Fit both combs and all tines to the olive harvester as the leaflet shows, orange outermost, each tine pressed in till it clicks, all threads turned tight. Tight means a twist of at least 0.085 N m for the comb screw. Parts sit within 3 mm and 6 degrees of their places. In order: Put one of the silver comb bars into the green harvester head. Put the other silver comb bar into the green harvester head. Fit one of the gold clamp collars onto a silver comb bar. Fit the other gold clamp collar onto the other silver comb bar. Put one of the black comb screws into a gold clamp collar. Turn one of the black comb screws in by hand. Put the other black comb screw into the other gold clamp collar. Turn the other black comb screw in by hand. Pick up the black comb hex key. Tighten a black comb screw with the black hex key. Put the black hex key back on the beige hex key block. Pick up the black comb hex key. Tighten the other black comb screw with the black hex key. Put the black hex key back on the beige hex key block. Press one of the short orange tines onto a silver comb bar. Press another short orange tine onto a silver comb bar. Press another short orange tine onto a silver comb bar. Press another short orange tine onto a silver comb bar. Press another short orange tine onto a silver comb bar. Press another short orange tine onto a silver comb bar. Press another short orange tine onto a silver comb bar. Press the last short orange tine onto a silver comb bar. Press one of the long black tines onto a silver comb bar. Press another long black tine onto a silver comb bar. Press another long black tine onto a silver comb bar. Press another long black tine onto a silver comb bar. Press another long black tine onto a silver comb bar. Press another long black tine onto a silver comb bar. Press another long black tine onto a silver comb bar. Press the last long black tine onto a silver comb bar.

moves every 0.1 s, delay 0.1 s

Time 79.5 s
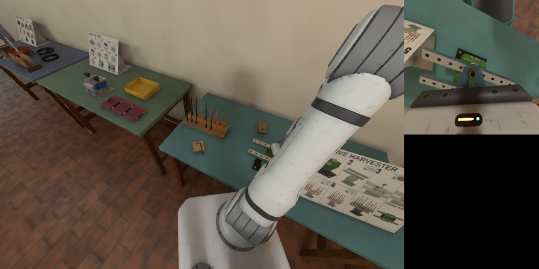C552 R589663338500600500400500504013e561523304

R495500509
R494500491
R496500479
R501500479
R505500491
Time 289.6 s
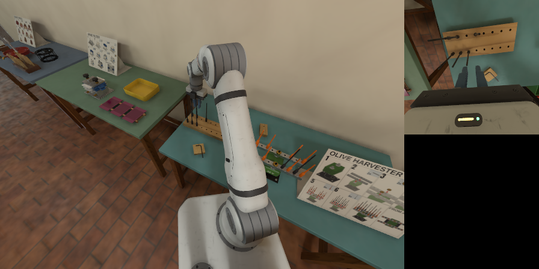C552 R491650422501600500587499450018e512548343

R495502504
hold
hold
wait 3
R501509501
R502518501500500501500
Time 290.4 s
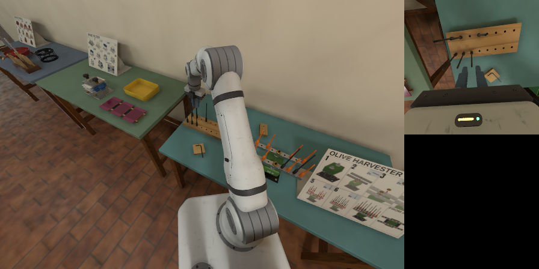C552 R490650423500600500587500450018e512549344

R501523501
R500519500
R500512499
hold
hold
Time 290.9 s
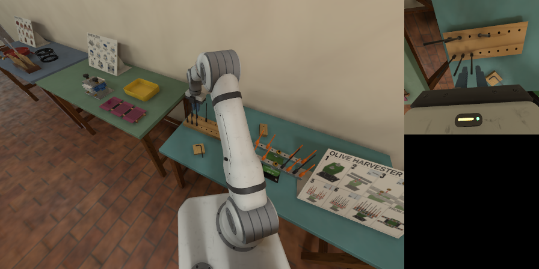C552 R490659423500600500587500450018e511552346

R500499500
hold
hold
R500500500500500500482
hold
hold
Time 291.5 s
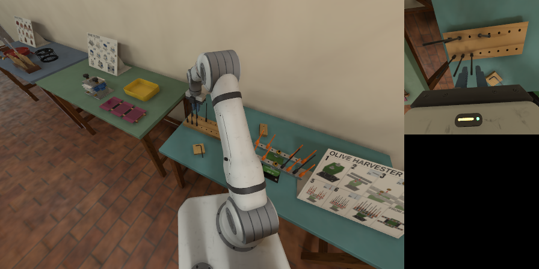C552 R490659423500600500587500450011e511553346

hold
hold
hold
R500497500
R500486499
R503473497
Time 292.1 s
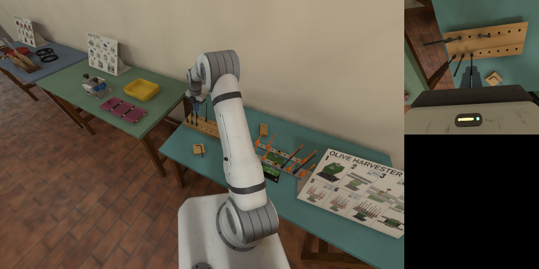C552 R490657423500600500587500450003e512552346

R513462488
R526459477
R537461467
R542466461
R544470459
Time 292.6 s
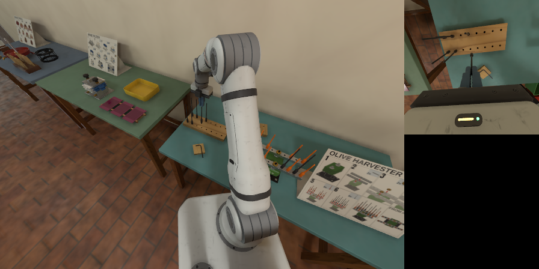C552 R503639412499600501587501450003e520535331

R544470459
R545470459
R545470460
R545471460
R545471460499500499500
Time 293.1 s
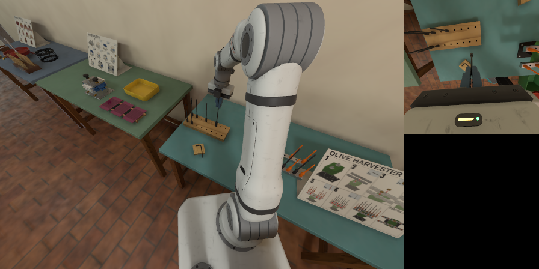C552 R525624391499600501587501450003e530521309

R545470459
R544470459
R544470459
R545471459
R545470459
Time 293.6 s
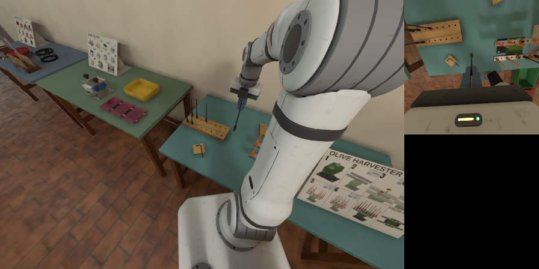C552 R547610371499600501587501451003e535515286

R545470460
R545470460
R545471459
R546474458
R546481459499500499500
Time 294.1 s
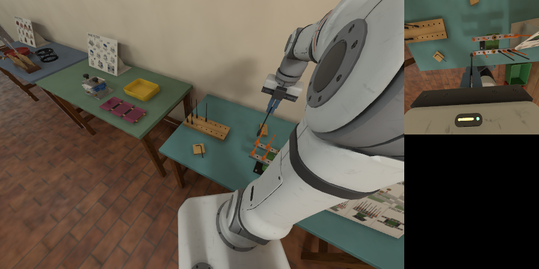C552 R569595351499600501587502451003e532513269

R542503463
R534527470
R521548482
R509555493
R502546499
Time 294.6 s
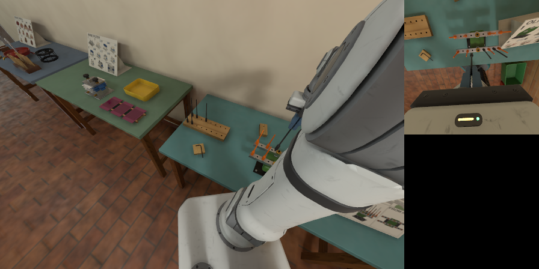C552 R582609339499600500587501450003e533513270

R500531500
R500516500
R500509500
hold
hold
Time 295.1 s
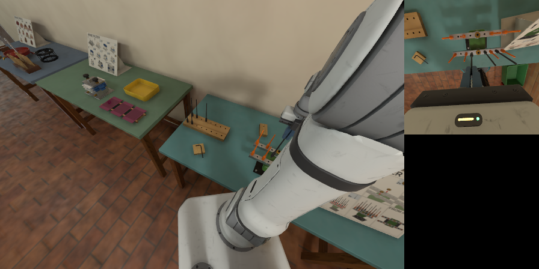C552 R582618339500600500587500450003e535513273

hold
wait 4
R499508497
R499516495
R499519495
R499516498
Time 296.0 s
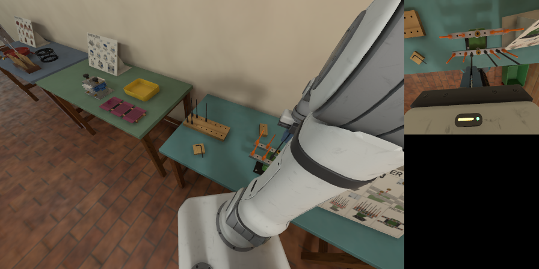C552 R582623337500600500587500450003e536513275

R500513500
R500512500
R500512500
R500511500
R500510500
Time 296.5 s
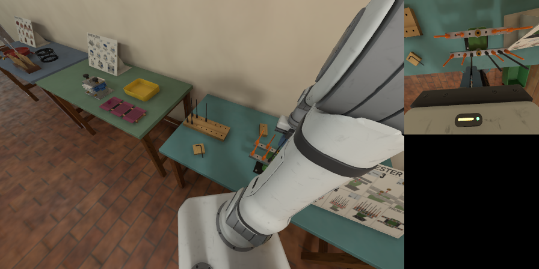C552 R582629337500600500587500450003e539514278

R500509500
hold
hold
R500503500
R500498500
R500497500
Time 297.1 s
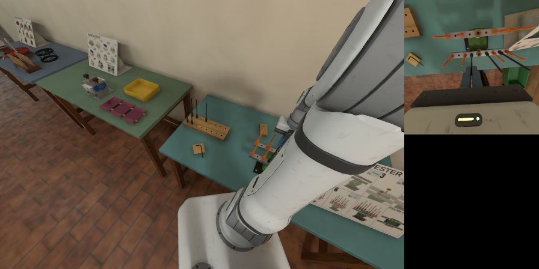C552 R582630337500600500587500450003e539514278

hold
hold
R500497500500500500515
hold
hold
hold
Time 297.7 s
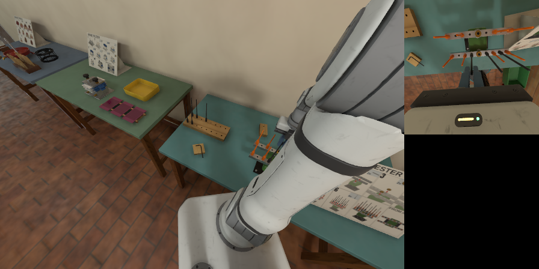C552 R582629337500600501587500450017e539514278

hold
hold
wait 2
R500492500
R500478500
R491470507
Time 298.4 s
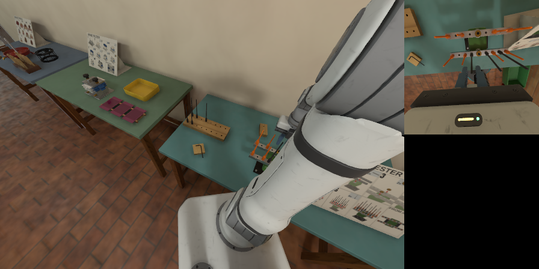C552 R582625337500600501587500450018e537513275

R477473519
R463487533
R455502542
R451513545
R449517546
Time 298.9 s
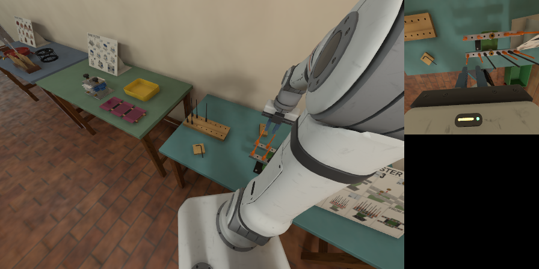C552 R565620353500600500587500450018e536514279

R449517546
R449517546
R449517546
R449517546
R449517545
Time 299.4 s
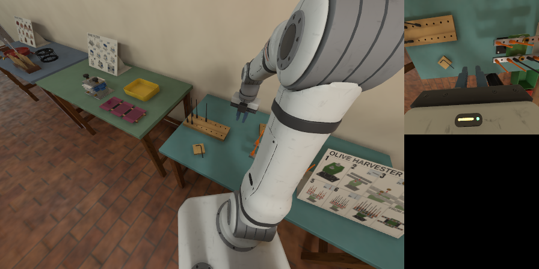C552 R540628375501600500587499450018e534518299

R449517545
R449517546
R449517546
R450518546
R450518546
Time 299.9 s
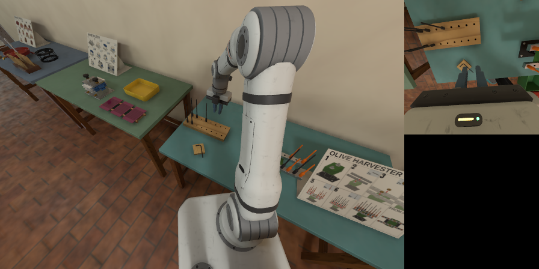C552 R514636398501600499587499450018e525527321

R450518546
R449517546
R450517545
R451517544
R460517537
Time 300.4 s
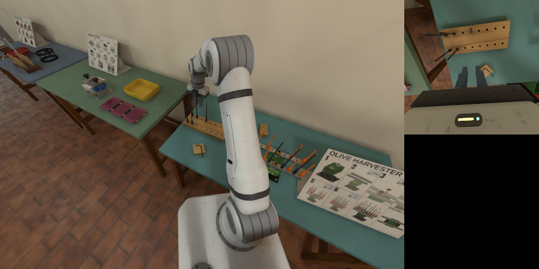C552 R490644420501600499587499450018e512545340

R473516525
R486513513
R494508506
R497504503
hold
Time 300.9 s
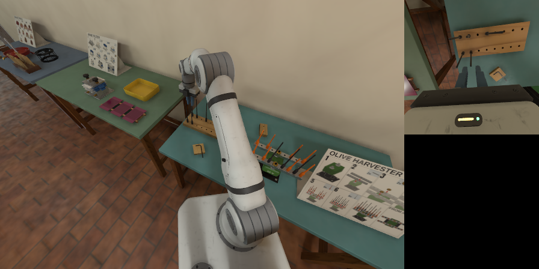C552 R481650427500600500587499451018e508554346

hold
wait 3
R501509501
R501519501
R501524501
R500520501
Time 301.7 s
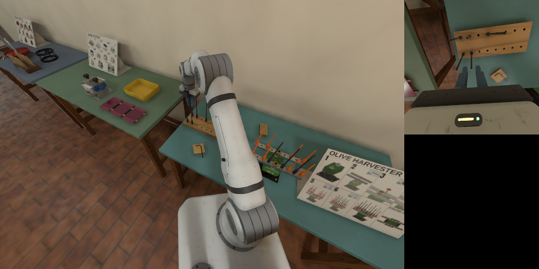C552 R482655428500600500587500450018e507557348

R500511500
hold
hold
hold
R500500500500500501482
hold
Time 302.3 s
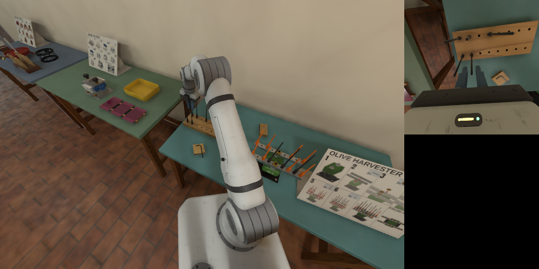C552 R482659428500600500587500450018e507558349

hold
hold
hold
hold
hold
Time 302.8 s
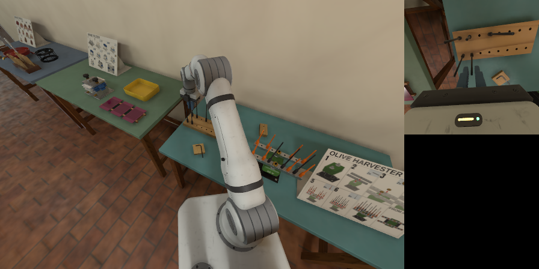C552 R482659428499600500587500450005e507558349

hold
hold
hold
R500493499
R501480499
R507467493
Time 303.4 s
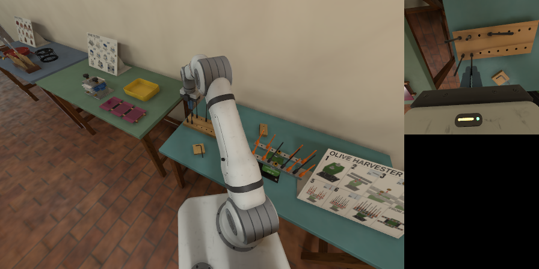C552 R482656428499600500587500450003e508556348

R519459483
R531459471
R539463464
R543469460
R544471460
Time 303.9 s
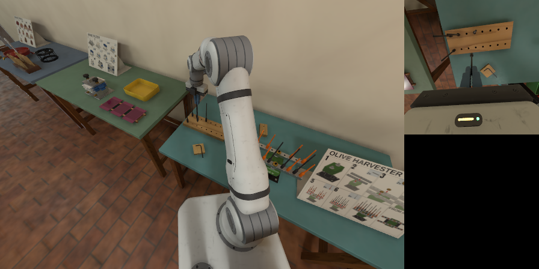C552 R496638414499600501587501450003e517537333

R544471459
R544471459
R544471459
R544471460499500499500
R544470460
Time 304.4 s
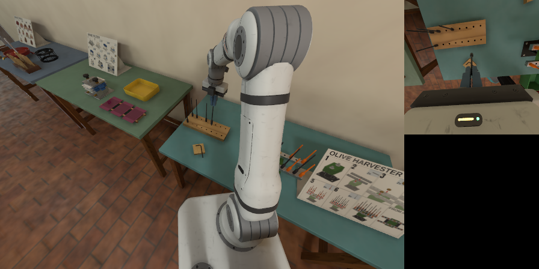C552 R518623394499600501587501450003e528522311

R544471459
R544471459
R544471459
R544470460
R545470460
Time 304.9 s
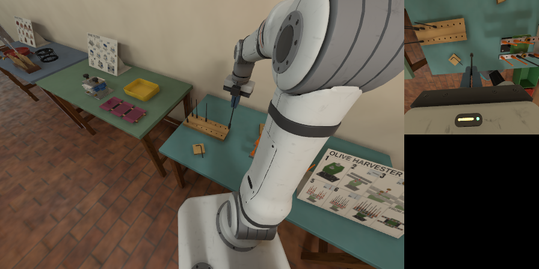C552 R540609374499600501587501451003e534515288

R545471459
R544471459
R544471459
R545472459
R541488463499500499500
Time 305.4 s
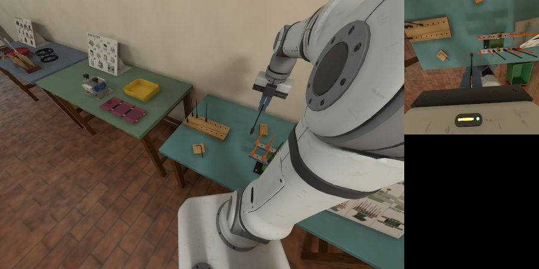C552 R561595354499600501587502451003e532513268

R532514472
R520540483
R510554493
R503551498
R500538500
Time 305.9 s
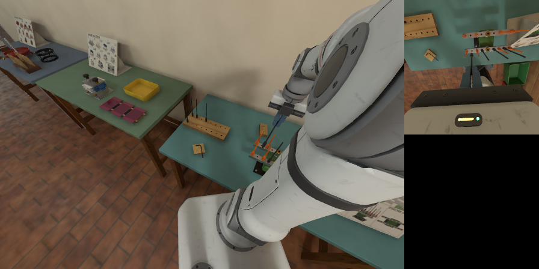C552 R571612345499600500587500451003e533513271

R500522500
R500512500
R500505500
R500502500
hold
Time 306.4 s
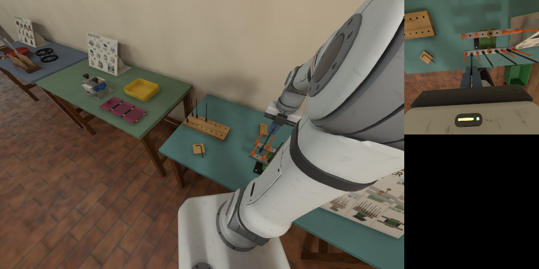C552 R571618345500600500587500450003e535513273

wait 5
R499508497
R497515495
R497518496
R499516499
R500514500
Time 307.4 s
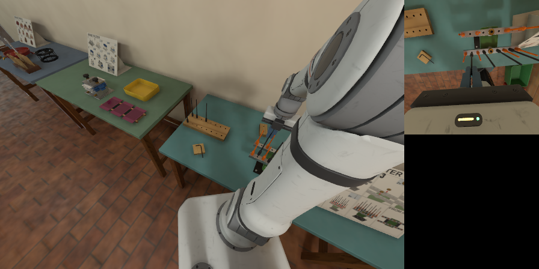C552 R570624344500600500587500450003e536513276

R500513500
R500512500
R500511500
R500510500
R500509499
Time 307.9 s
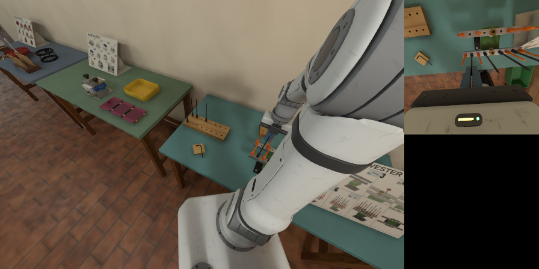C552 R570629344500600500587500450003e537514279

hold
R499508500
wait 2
R499502500
R499498500
R499497499
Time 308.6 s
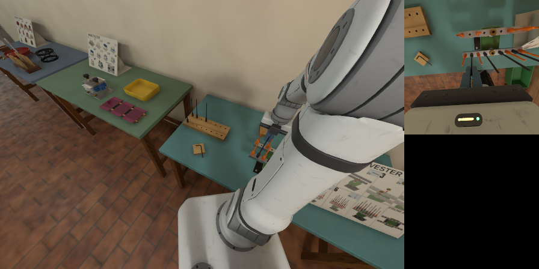C552 R570630344500600500587500450003e537514279

R499496499
hold
hold
R499497500500500500515
hold
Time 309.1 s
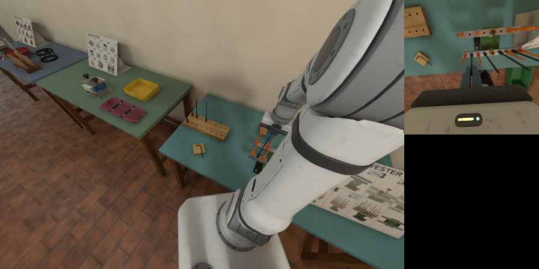C552 R570630344500600501587500450006e537514278

hold
hold
hold
hold
R500492500
R500477500
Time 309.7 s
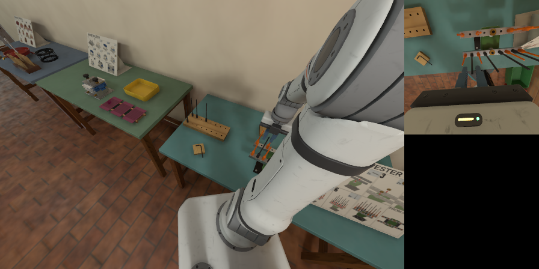C552 R570629344500600500587500450018e537514277

R493470509
R482475526
R471491543
R464507553
R461517555
